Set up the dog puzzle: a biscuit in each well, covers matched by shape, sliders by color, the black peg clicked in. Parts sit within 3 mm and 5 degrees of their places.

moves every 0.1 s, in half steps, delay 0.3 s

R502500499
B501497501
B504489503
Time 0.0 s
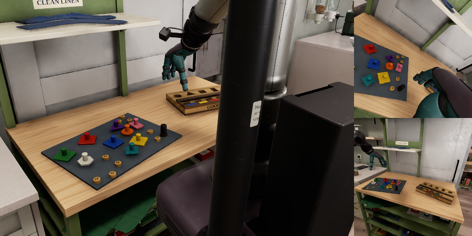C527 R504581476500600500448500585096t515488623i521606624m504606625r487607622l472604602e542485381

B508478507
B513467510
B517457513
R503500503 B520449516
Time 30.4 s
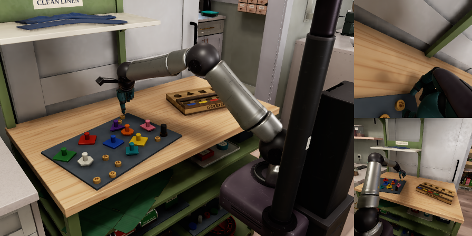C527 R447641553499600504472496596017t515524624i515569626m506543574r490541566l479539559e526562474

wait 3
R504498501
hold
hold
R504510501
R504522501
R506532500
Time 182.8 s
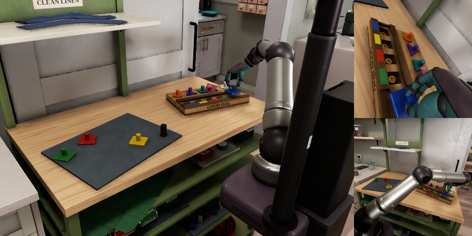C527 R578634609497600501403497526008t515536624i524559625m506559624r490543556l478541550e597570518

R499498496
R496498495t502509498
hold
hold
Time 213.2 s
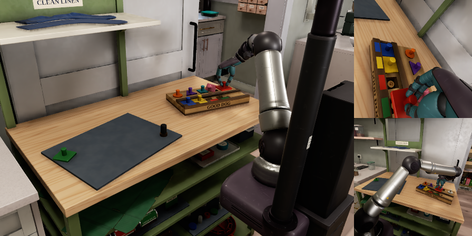C527 R566627602496600500403496525009t515535624i524560625m506558625r490543556l478541551e583561512

R510526505t500505499m500497499r500499501
Rt500508498m500496498
Rt500512497i499496499m500494498
Rr500501499
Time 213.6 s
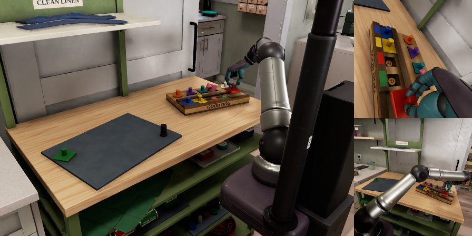C527 R577633609497600501403496523010t515535624i523560625m506559625r490543556l478541551e590571520

Rt500510497l500500499
Rt500507498m499495498
Rt500505498i500497499m499496498
R499496496t500504498i500498499l500500501
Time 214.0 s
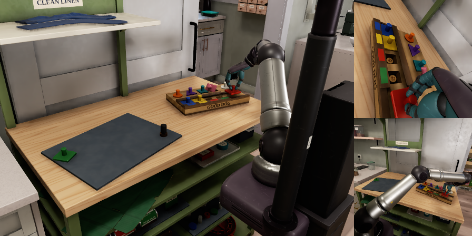C527 R578635609497600501403496523009t515536624i523560625m507559625r490542557l479541552e590572521

R496496495t500503499m500497499r500499501
Rt500506498r500499502l501499502
R496498495t501511497i499496499m500495498l501500501
Rt501514495i499494498m500493496r499500500
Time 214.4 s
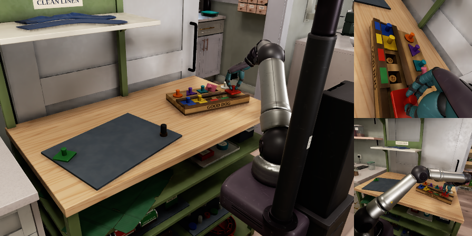C527 R578635609497600501403497523009t515535624i523560625m506559625r490543556l478541551e590572521

Rt501514496r500501498l500501499
Rt501513496m500493497r500501498
Rl500500499
hold
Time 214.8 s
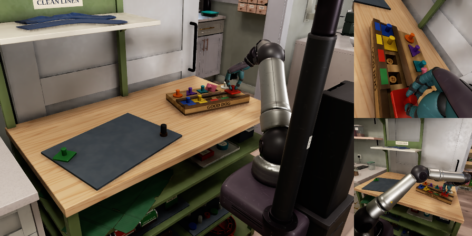C527 R577634609497600501403497523009t515536624i523560625m506559625r490542558l479541553e590571520

R501504498500506500500t501511496
R501510496502512499500i499495498
R501516496502512499500t501510497
R501516496
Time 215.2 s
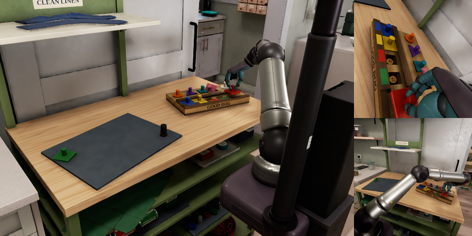C527 R577634609497600501403497523008t515536624i524560625m506559625r490543556l478542551e590571520

R501518498t501512496
R501520498t501513496
R499516498
hold
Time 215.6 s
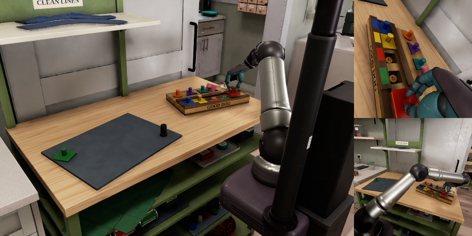C527 R577636609497600502404497528009t515535624i524559624m506558625r490543556l478541551e589569519

hold
hold
R491498492
R479498485
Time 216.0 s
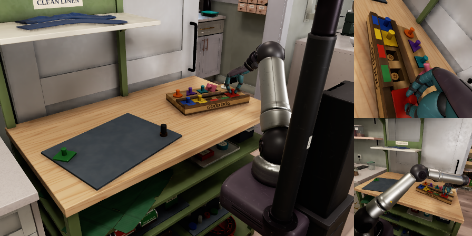C527 R577639609497600502404497528008t515536624i524560624m506558625r490543556l478541551e589570519

R462498478
R447498470
R431498462e458464471
R416498456
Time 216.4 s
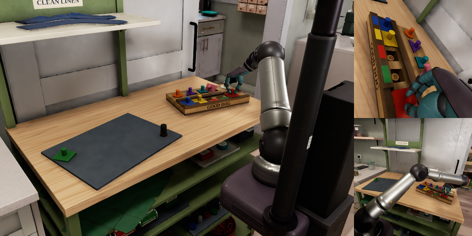C527 R577640608497600502404497528008t515536624i524560624m506558625r490543556l478541551e588569519

R409498454t500511496
R409498452
R418498455
R428498461t501513496i499494499
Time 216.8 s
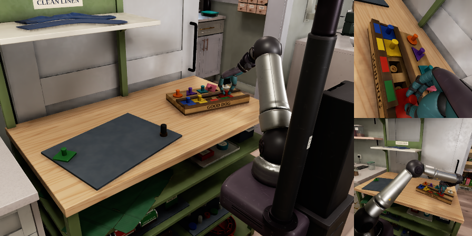C527 R569640604497600502404497528008t515536624i524560624m506558625r490543556l478541551e583564515

R445498470t501514495i499494498
R460498476t500511497i499495499m500494498
R475498486t500504499i500499499m500498499
Rt500499500i500501500m500501500
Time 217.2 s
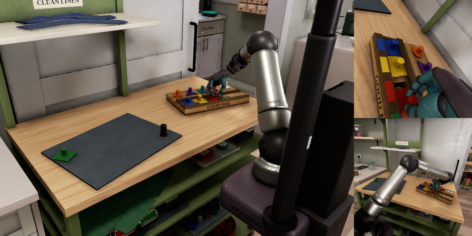C527 R555640597497600502404497528009t515535624i524560624m506558625r490543556l478541551e577558509

R494498495t500497500i500504500m500503500
Ri500503500
hold
Rt500499500i500499500m500502500r500499501l500499501
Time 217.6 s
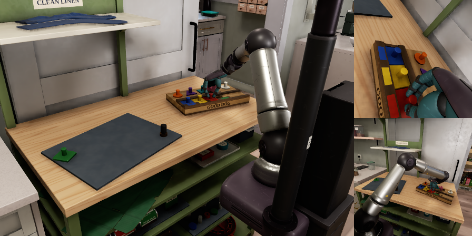C527 R548640594497600502404497528010t515534624i524560625m507559625r490543556l478541551e575557507

Rt500498500i500499500m500502500r500500503l500499504
Ri500500501r500498506l500499503
Rr500499503l501499506
R499500498i500501500r500497504l501499504
R499496498r500498503l501499504
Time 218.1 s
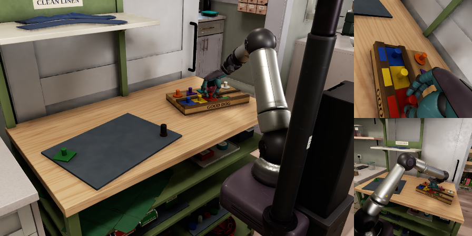C527 R548639594497600502404497528016t515532624i524562625m507562625r490542557l478541552e575556507

R499490498i500501500r500499503
R499478498t500494500i500506500m500506500
R499464496r500501501
R487454485500502500500i500504500r500501501
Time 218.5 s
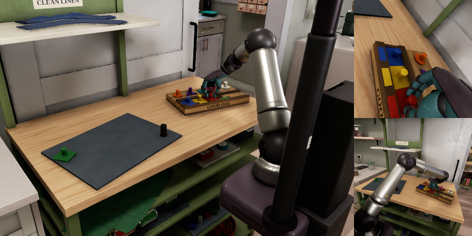C527 R548639594497600502404497528018t515530624i524563625m507563625r490540563l479539558e575557507

R463450465
R435458442500506500500r500500501
R410470420500508500500
R396484407500512500500e463452417
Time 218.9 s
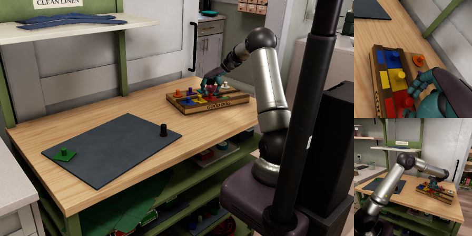C527 R547635594497600502404497529029t514525624i524569625m507569625r490540565l479539559e575555505

R388492401500514500500
R385496400500516500500
R385498400500516500500
R387498400500518500500
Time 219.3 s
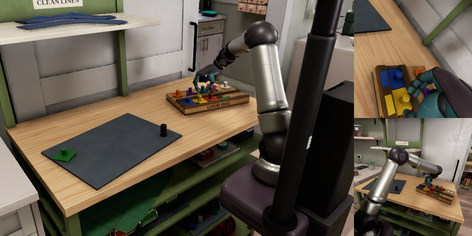C527 R536630584497600502405497532030t514525624i524569625m507569625r490540566l479539559e571548495

R387498400500518500500
R387498400500518500500
R385498400500518500500
R385498400501516502500
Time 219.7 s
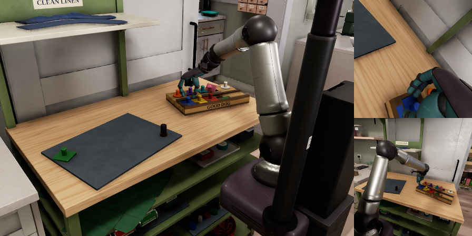C527 R520630570497600502408497539030t514524624i524569625m507569625r490540566l479539559e567542482

R385498400501516502500
R387498400501516502500
R388498401500518500500
R387498400500518500500e449506440
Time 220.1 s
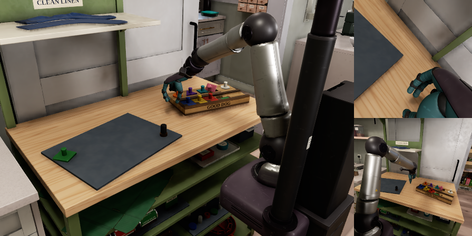C527 R502630555498600502413497548030t514524624i524569625m507569625r490540566l479539559e564540472

R386498402501518502500e440510436
R385498400501518502500e434516432
R385498400501518502500e431522427
R385498400501518502500e428528423
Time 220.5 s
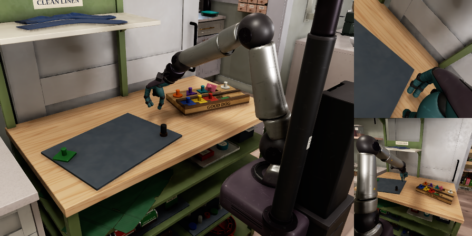C527 R482630538498600502418497557030t514524624i524569625m507569625r490540566l479539559e558539464

R387498400498518501500e425536420
R387498400498518501500
R387498400500518500500
R387498400501518502500
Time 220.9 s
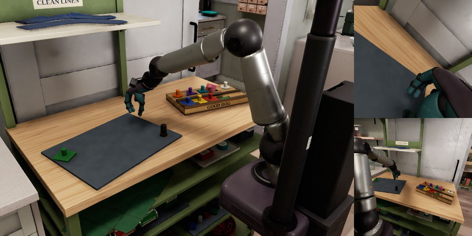C527 R463630523498600503424497565030t514524624i524569625m507569625r490540566l479539559e548542453

R387498400501518502500
R388498401501518502500
R388498401500518500500
R388500401500516500500
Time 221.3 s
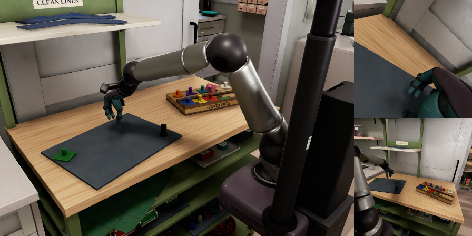C527 R445630507498600503430497572030t514524624i524569625m507569625r490540566l479539559e536549440

R388502401500514500500
R395510406501512502500
R404522415501510502500
R427532434501508502500
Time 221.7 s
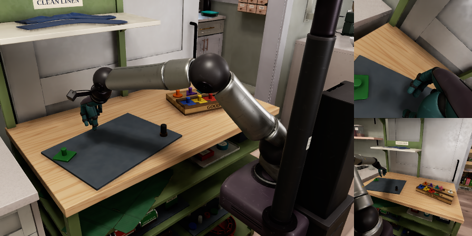C527 R427630492498600503438497578030t514524624i524569625m507569625r490540566l479539559e525560431

R454540457
R477536478
hold
R499510496498500501500
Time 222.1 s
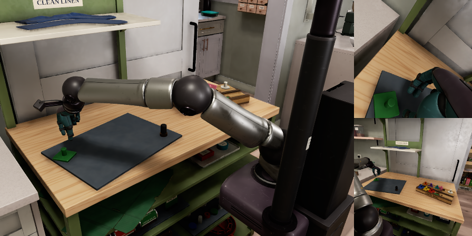C527 R411633478498600503442496582030t514524624i524569625m507569625r490540566l479539559e515573428

hold
hold
hold
hold
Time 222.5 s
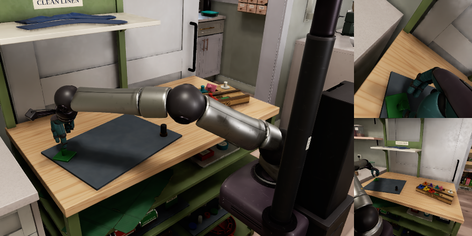C527 R408637476498600503443496582030t514524624i524569625m507569625r490540566l479539559e512577428

hold
R504498501
R507498502
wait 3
R504510499
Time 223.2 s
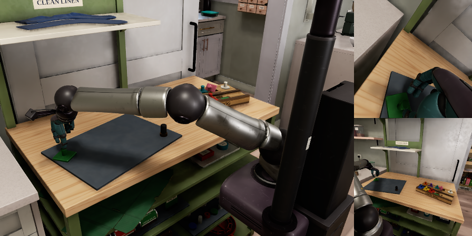C527 R408638476498600503443497582030t514524624i524569625m507569625r490540566l479539559e512577428

R504524499
R504536499
R504538499
R504532501
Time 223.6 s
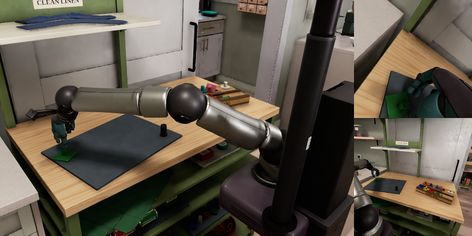C527 R408638476498600503443497582030t514524624i524569625m507569625r490540566l479539559e512577428

R504524499t501505500i500495500m500494500
R504514501t501504500i500498500m499498500
R502508499t502517496i499492498m499492497r500500498l500500498
Rt500503500i500495500m500495500r499500500l500501500
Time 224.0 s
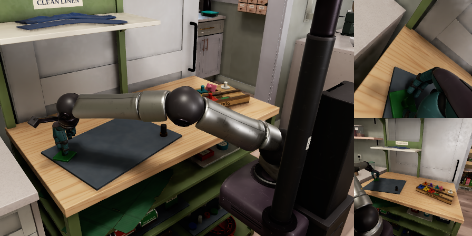C527 R408643476498600503443497582030t514524624i524569625m507569625r490540566l479539559e511579427

Rt499501501i500497501r500500501l500500501
Rt499493502i500504501m500498502
Rt501509497i499495498m500495498r500500499l500500499
Rt503527490i498485495m499487494r500500497l500500497
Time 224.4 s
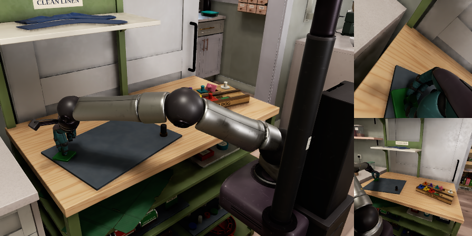C527 R408646476498600503443497582013t516534623i524562625m506561625r490540565l479539559e511579427

Rt500504499i500498500m500497499r500501500l501500500
Rt501515495i499492498m500492497r500501499l501500499
Rt503528487i497485494m499486493r500500497l500501498
R504494501t503528487m499487493r500500497l500500497
